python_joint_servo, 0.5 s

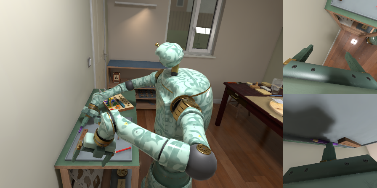R joints 66 38 -72 80 -110 45 -33, 630 -139 29, 44 56 -70, -79 61 0, 0. L joints 122 80 -106 118 110 -85 -18, 486 372 220, 42 -9 -90, -90 -16 -41, 105. Torso joints 298. Base. Camera 367 873 735, -11 -90 -41, -99 10 6
right.servo_j([1.160, 0.672, -1.258, 1.391, -1.926, 0.784, -0.583])
right.gripper.move(0.000)
left.servo_j([2.133, 1.397, -1.846, 2.065, 1.919, -1.483, -0.311])
left.gripper.move(0.105)
torso.move(0.298)
base.move(0.000, 0.000, 0.000)

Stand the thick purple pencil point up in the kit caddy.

right.servo_j([1.100, 0.835, -1.233, 1.527, -1.872, 0.769, -0.626])
